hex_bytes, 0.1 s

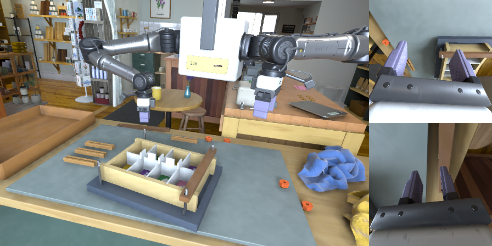R -163 381 938, 1 100 0, -3 0 100, 34. L 251 203 616, 0 100 0, -53 0 -85, 77. Base. Camera 454, 2 39 92, 100 -6 0

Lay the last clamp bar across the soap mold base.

8438758647F97F9869A3F8008008008008008002E2800800800
